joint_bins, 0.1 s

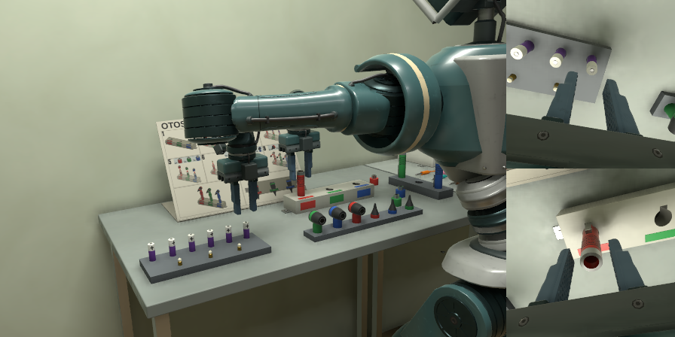R joints 83 -15 -84 48 -101 92 -118, 498 125 903, 0 -1 -100, 1 -100 1, 41. L joints 107 83 -116 121 -93 81 -142, 352 370 894, 0 0 -100, 1 -100 0, 30. Torso joints 369. Base. Camera -587 796 1248, 87 -42 -24, -44 -89 -5

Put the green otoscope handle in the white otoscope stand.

131 136 130 139 131 133 131 94 128 128 128 128 128 128 128 70 128 128 128 128
